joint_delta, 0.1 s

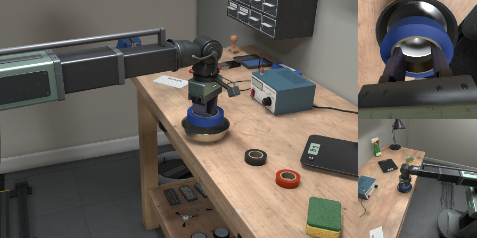R joints -7 125 125 0 -90 62, 696 84 73, 0 0 -100, -82 -57 0, 44. Torso joints 666. Camera 253 -936 610, 30 84 -45, 94 -34 0

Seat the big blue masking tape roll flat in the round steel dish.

R500500500500500500502 T488
